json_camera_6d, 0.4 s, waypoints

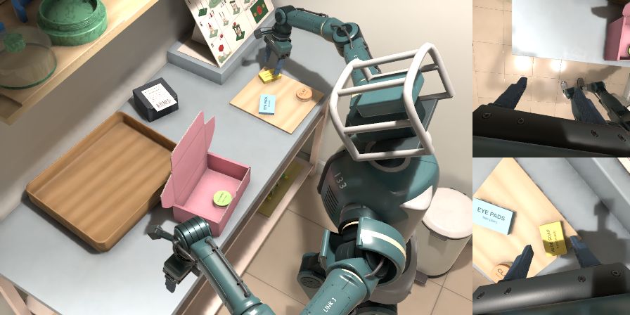R 130 -339 2045, -19 69 70, -45 -69 57, 69. L -119 267 1296, -15 54 83, 62 -60 50, 86. Base. Camera 2290, 1 -63 -77
{"right": {"position": [0.130, -0.339, 2.045], "rotation": [-0.873, 0.206, -0.442, -0.450, -0.690, 0.567], "gripper": 0.069}, "left": {"position": [-0.119, 0.267, 1.296], "rotation": [-0.770, -0.590, 0.242, 0.620, -0.604, 0.501], "gripper": 0.086}, "base": [0.000, 0.000, 0.000]}

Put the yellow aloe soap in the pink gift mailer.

{"right": {"position": [0.128, -0.311, 2.080], "rotation": [-0.869, 0.213, -0.446, -0.458, -0.687, 0.564], "gripper": 0.043}, "left": {"position": [-0.119, 0.267, 1.296], "rotation": [-0.770, -0.590, 0.243, 0.620, -0.603, 0.502], "gripper": 0.086}, "base": [0.000, 0.000, 0.000]}
